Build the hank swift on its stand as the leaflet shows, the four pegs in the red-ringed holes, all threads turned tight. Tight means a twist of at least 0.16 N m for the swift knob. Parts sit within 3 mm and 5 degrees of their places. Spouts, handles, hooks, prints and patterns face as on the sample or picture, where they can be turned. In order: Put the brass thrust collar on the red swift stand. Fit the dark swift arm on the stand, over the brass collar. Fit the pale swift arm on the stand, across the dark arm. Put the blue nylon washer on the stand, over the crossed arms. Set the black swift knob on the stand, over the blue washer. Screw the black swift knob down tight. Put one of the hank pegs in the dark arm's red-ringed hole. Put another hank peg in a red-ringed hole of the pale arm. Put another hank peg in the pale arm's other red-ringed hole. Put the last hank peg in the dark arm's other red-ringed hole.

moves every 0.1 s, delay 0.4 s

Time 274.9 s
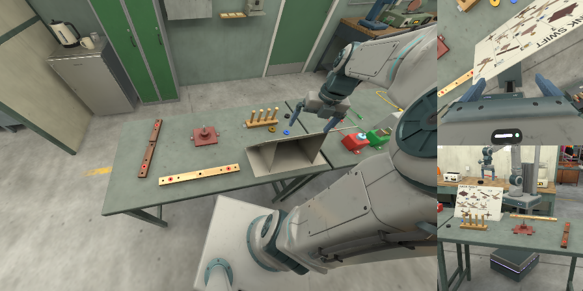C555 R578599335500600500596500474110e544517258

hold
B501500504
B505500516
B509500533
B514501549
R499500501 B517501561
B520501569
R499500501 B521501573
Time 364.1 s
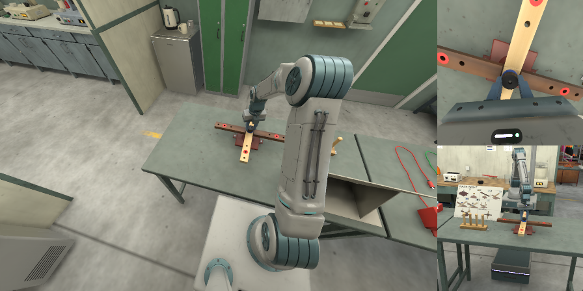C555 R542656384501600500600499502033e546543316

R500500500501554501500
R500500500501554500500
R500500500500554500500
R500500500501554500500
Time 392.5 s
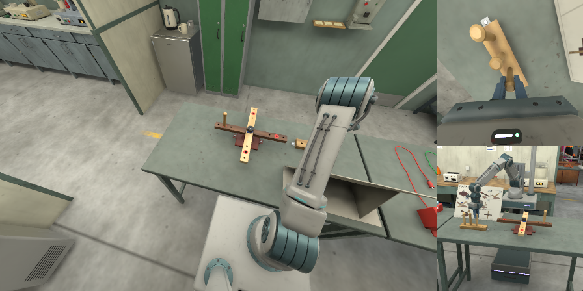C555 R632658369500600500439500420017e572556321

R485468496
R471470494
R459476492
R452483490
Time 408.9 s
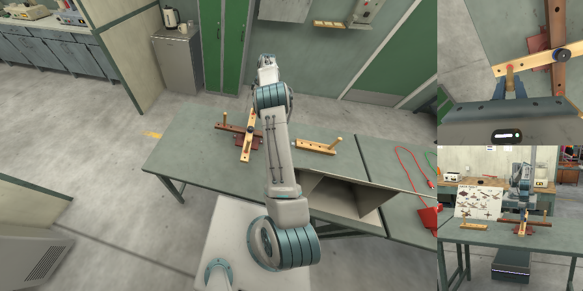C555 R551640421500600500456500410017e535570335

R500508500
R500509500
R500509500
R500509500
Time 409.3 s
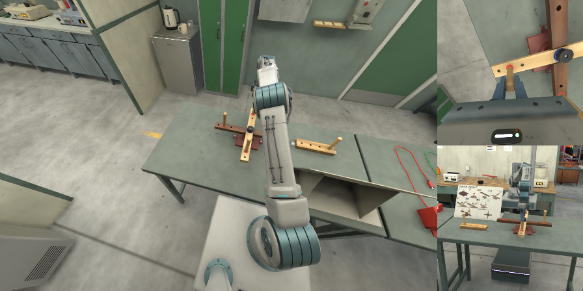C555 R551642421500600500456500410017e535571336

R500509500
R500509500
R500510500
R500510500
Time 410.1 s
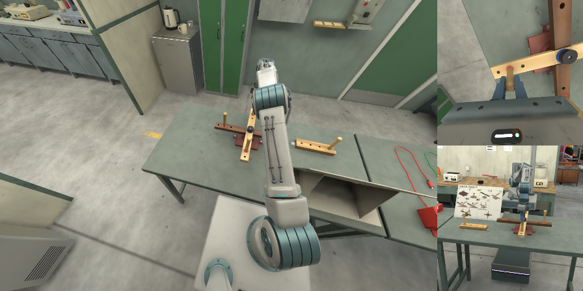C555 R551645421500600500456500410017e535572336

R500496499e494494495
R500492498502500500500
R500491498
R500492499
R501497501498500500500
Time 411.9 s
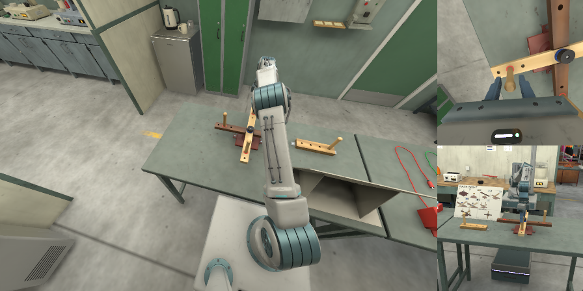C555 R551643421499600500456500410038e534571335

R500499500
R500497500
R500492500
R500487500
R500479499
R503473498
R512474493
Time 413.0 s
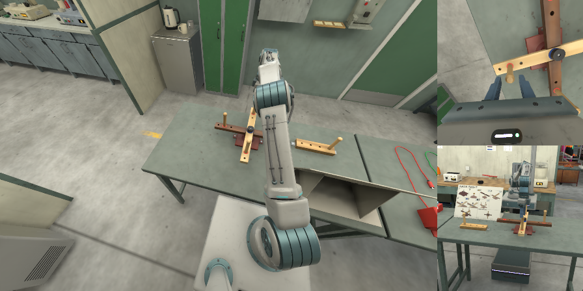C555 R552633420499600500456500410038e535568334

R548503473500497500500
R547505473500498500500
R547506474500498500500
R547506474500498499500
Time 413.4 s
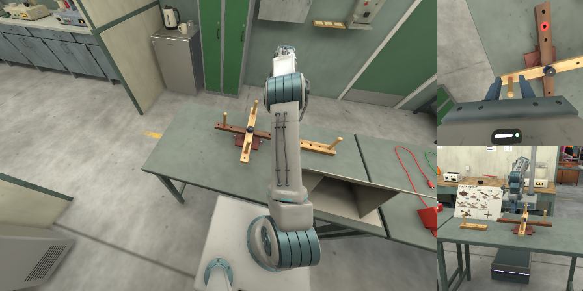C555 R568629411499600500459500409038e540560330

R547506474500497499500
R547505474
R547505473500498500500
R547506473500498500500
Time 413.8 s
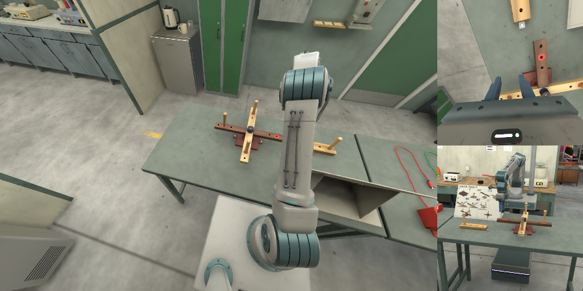C555 R588632401499600500462500408038e548553325

R547506474500497500500
R547506474500497500500
R547506474
R547506474500498500500
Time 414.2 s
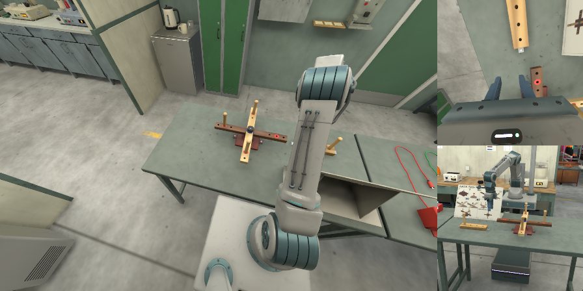C555 R607634389500600500465500406038e557551321

R547507474500497500500
R547508474499497500500
R546508474500498499500
R542509476500498499500
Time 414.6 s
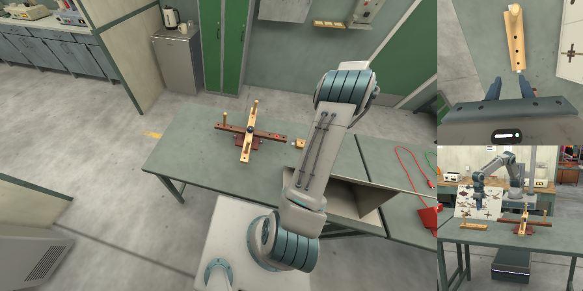C555 R627636379499600501468500405038e567551319

R536511480
R525518486500499500500
R514525493500499500500
R505526497
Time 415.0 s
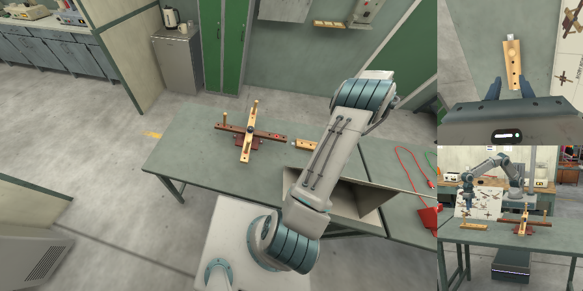C555 R647640368500600500472500404038e579555316

R501525500
R499521500
R499517500e499508506
R500512500
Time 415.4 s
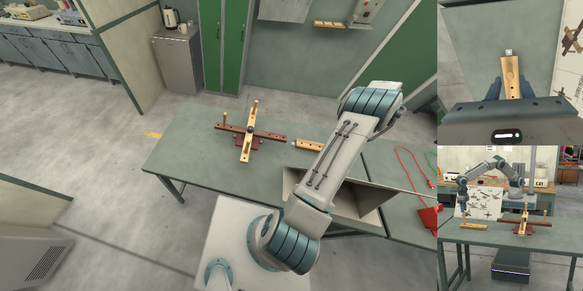C555 R656648363500600500474500404038e587560315

R500508500
R500504500
hold
hold
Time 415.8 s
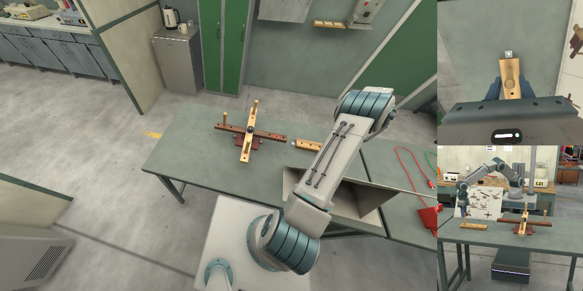C555 R656656363500600500473500404038e588564317

hold
R500499500500500500462
hold
hold
hold
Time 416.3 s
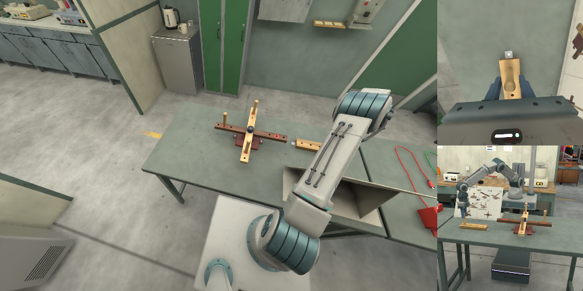C555 R656658363500600500473500404038e588565318

hold
hold
hold
hold
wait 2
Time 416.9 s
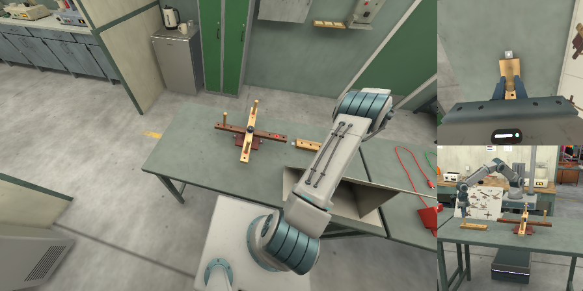C555 R656658363500600500473500404018e588565318

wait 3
R500495500
R500489500
R500483500
R498479500
R489476501
R478475503
R465478505
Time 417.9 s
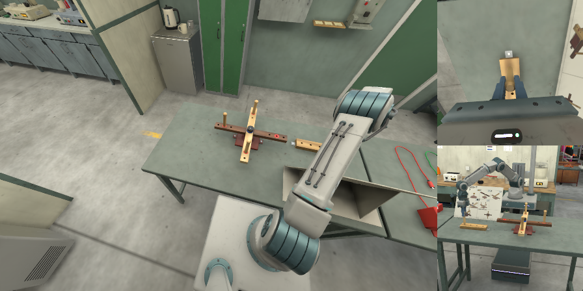C555 R656655363500600500473500404017e588564318

R456481507
R452485507
R450487507
R451488507
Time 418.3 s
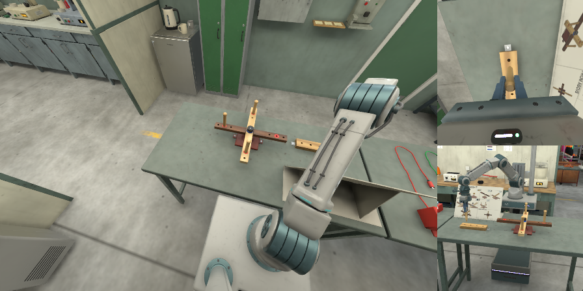C555 R650645363500600501473501404017e584558316

R451489507
R450490507
R450490507
R450490507
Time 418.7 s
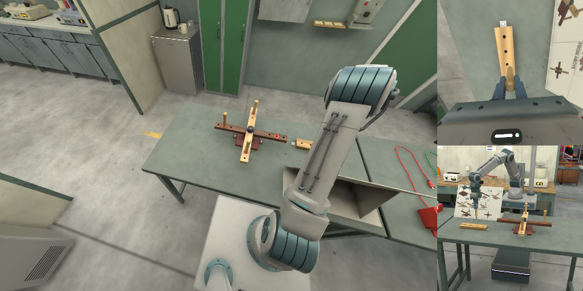C555 R630639366500600501473501404017e570547314

R450491507
R450494508
R451496508
R456500506
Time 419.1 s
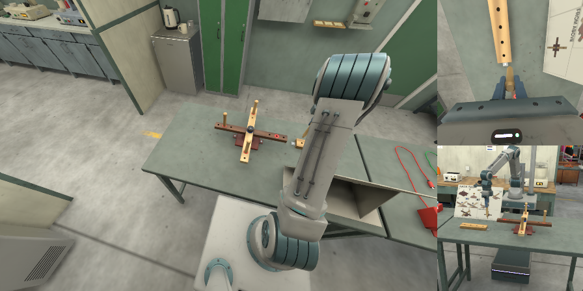C555 R609635369500600500473500404017e557540310

R463504505
R475508504
R485510503
R492510501
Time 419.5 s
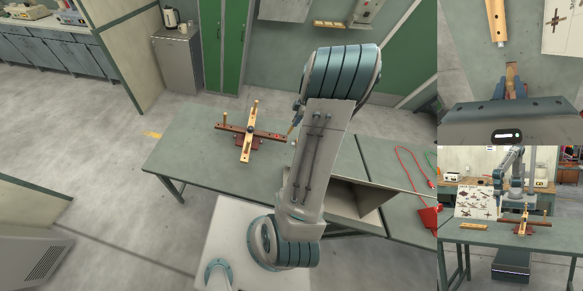C555 R588632372500600500473500404017e547535306

R497507500
R500503500
hold
hold
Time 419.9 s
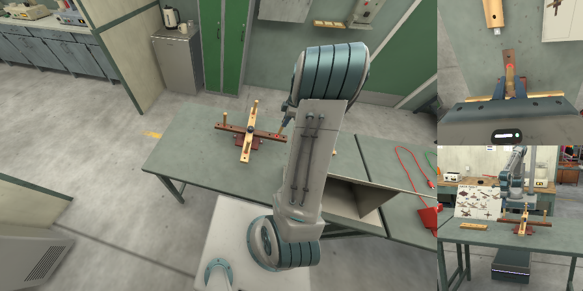C555 R578636374500600500473500404017e542535306

R500500500
hold
R500501500
R501503501499500500500
R501504501
R500505501
R500505500
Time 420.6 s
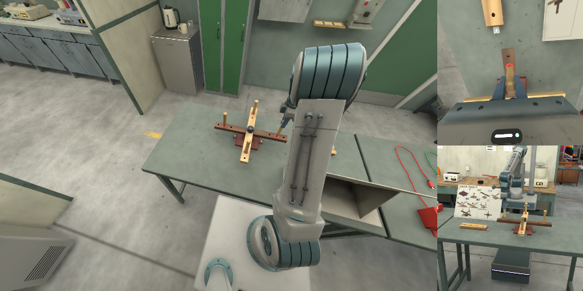C555 R578637374500600500473500404017e542535307

R500506499
R500506500
R500506500
R500506500
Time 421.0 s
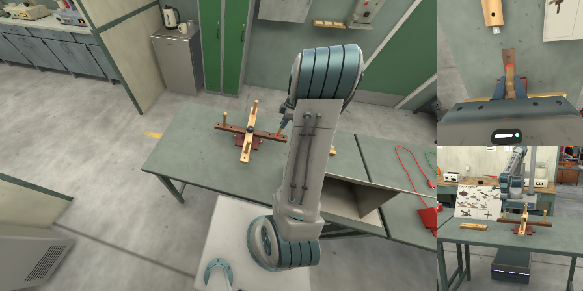C555 R578639374500600499473499404017e542536308

R500506500
R500507500
R500508500
R500508500
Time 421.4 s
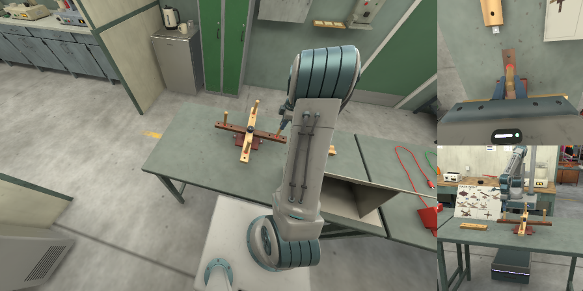C555 R578641374500600499473499404017e542537309

R500508500
R500509500
R500509500
R500509500
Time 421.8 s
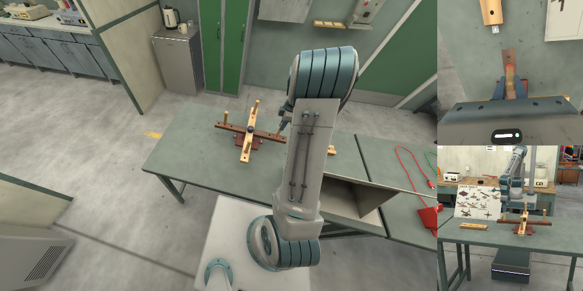C555 R578643374500600500473499404017e542538310

R500509500
R500510500
hold
hold
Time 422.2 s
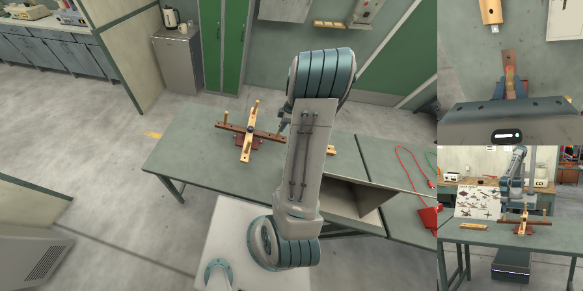C555 R578645375499600500473499404017e543538311

R499505500
R499501500499500498500
R498497500
R499493500499500498500
R499492500
R500493500
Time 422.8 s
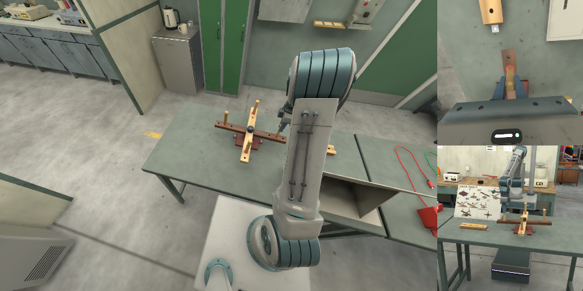C555 R578645375499600500473500404017e543538311

R501498500501500501500
R502501499501500502500
R502504499
R501504500500500501500
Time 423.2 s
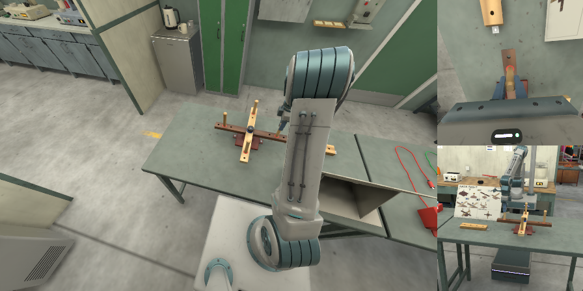C555 R578643374502600499473499404017e541538310

hold
hold
hold
R500500500500500500522
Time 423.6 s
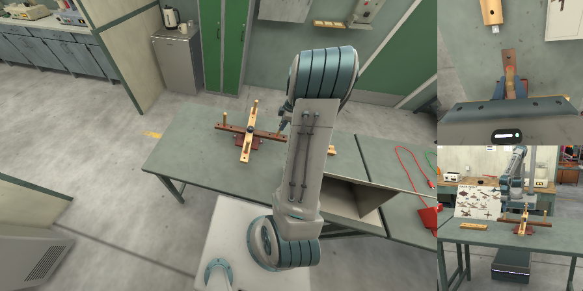C555 R578643374500600500473500404017e542537310

hold
hold
hold
hold
hold
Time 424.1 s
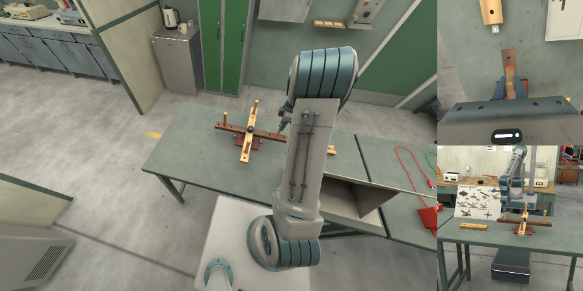C555 R578643374499600500473499404017e542538310

hold
R500499500
R500495500
R500490500
R500482499
R500475500
R503469499
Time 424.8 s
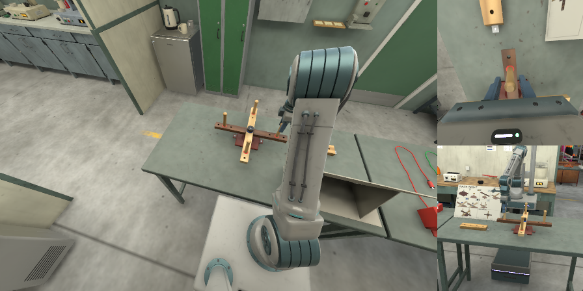C555 R578643374499600499473499404039e542538310

R510468497
R515468496
R518469495
R516474496
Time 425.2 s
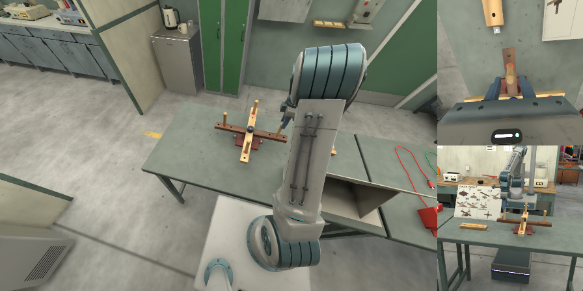C555 R578635374499600500473500404039e542535307

R513480496
R509487498
R506491499
R503495500
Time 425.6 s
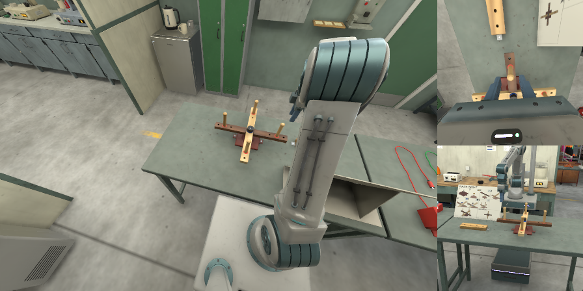C555 R584621373499600500473500404039e544532302

hold
hold
hold
hold
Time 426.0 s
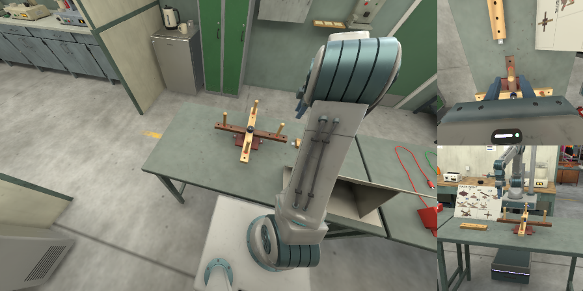C555 R588616372499600500473499404039e545531300

hold
hold
hold
hold
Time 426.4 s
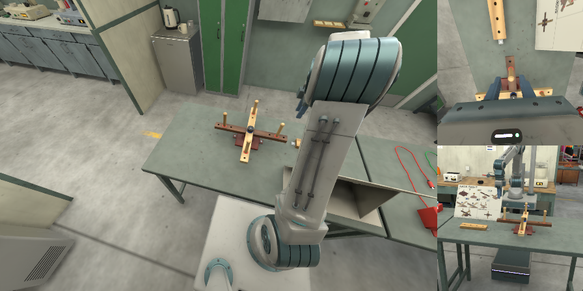C555 R588616372499600500473499404039e545531300

hold
hold
hold
hold
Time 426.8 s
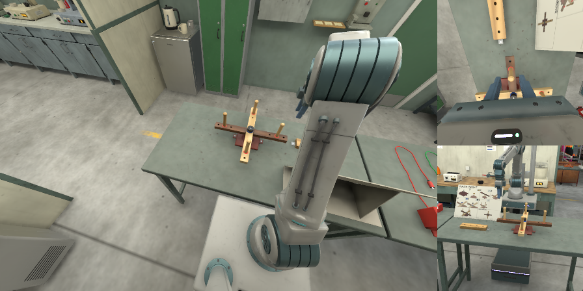C555 R588616372499600500473499404039e545531300

done
